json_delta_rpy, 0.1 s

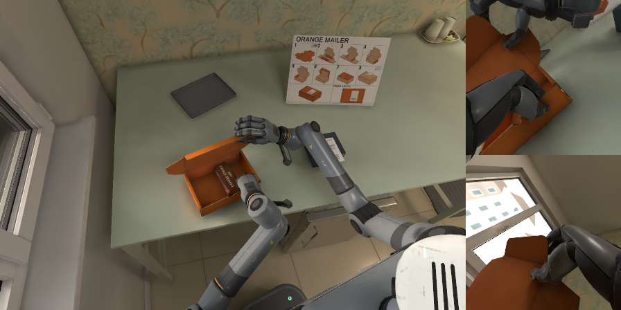R 630 0 1233, 42 90 -14, -15 22 97, 45, tips 19 16 123, 26 77 125, 6 77 124, -15 77 121. L 512 18 1063, 24 -3 -97, -96 13 -25, 0, tips 17 -40 122, 24 -54 124, 6 -53 124, -13 -50 121. Base. Camera 155 260 1938, 49 -24 -84, -42 -91 2

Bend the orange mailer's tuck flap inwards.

{"right": {"position": {"x": -1.8, "y": 1.0, "z": -2.2}, "rotation": {"roll": -1.6, "pitch": -3.2, "yaw": 0.6}, "grip": 0.42, "thumb": {"thumb_x": 3.4, "thumb_y": 3.0, "thumb_z": 0.7}, "index": {"index_x": 0.0, "index_y": -1.7, "index_z": 0.0}, "middle": {"middle_x": 0.0, "middle_y": -1.8, "middle_z": 0.0}, "ring": {"ring_x": 0.2, "ring_y": -2.9, "ring_z": 0.0}}}
